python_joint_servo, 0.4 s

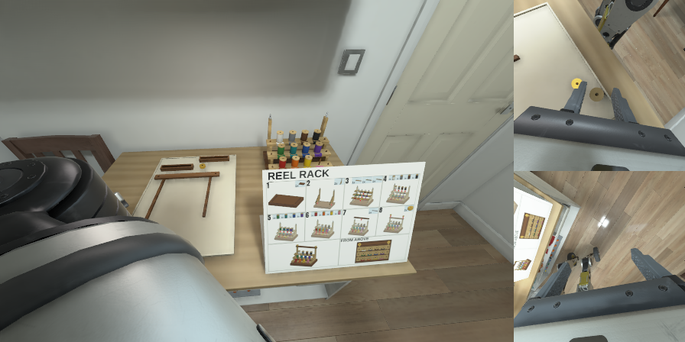R joints 101 71 -93 114 -84 95 -137, 387 -314 264, 0 0 -100, 0 -100 0, 110. L joints 88 136 -122 102 114 -80 -135, 36 468 91, 0 -58 -81, -100 0 0, 46. Torso joints 469. Base. Head 40 43. Camera 103 53 547, 56 47 -68, 64 -77 0
right.servo_j([1.764, 1.236, -1.623, 1.989, -1.459, 1.664, -2.383])
right.gripper.move(0.110)
left.servo_j([1.535, 2.380, -2.128, 1.778, 1.981, -1.395, -2.350])
left.gripper.move(0.046)
torso.move(0.469)
base.move(0.000, 0.000, 0.000)
head.move(0.698, 0.751)

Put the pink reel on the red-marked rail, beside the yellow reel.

right.servo_j([1.763, 1.236, -1.623, 1.990, -1.460, 1.663, -2.383])
left.servo_j([1.542, 2.374, -2.142, 1.769, 1.976, -1.386, -2.351])
